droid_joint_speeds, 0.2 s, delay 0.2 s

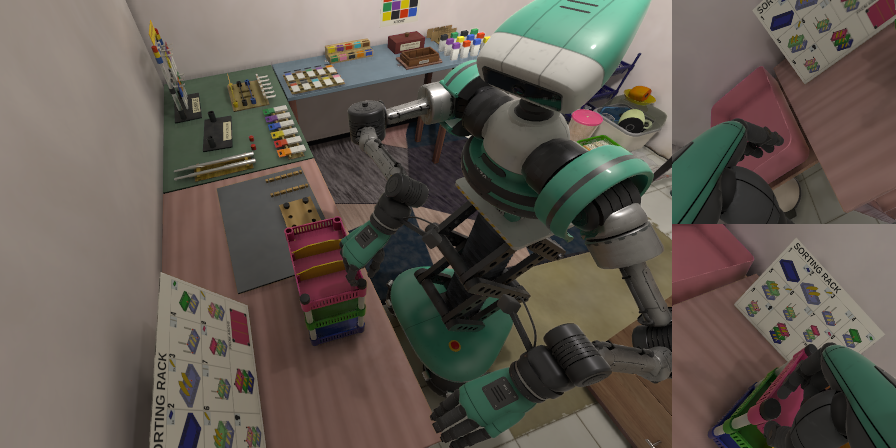R joints 93 7 -79 92 51 -89 71, 499 125 266, 0 1 -100, 98 18 0, 15, tips 15 26 124, 16 66 126, 7 45 63, -10 43 56, -22 42 51. L joints -5 57 34 123 62 -85 12, 426 419 236, 0 -1 -100, -100 1 0, 96, tips 15 12 123, 21 -106 124, 4 -106 125, -13 -107 122, -28 -104 102. Torso joints 247. Base. Camera 668 486 907, -20 -62 -76, -94 35 -4

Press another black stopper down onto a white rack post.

[-0.05, 0.04, -0.02, 0.15, -0.04, -0.05, 0.10, 0.78, 0.000, 0.000, 0.000, 0.000, 0.000, 0.000, 0.000, 0.003, 0.011, 0.000, -0.007, 0.023, 0.004, -0.007, 0.015, 0.00, 0.00, 0.00, 0.00, 0.00, 0.00, 0.00, 0.00, 0.000, 0.000, 0.000, 0.000, 0.000, 0.000, 0.000, 0.000, 0.000, 0.000, 0.000, 0.000, 0.000, 0.000, 0.000, 0.000, 0.000, 0.000, 0.00]
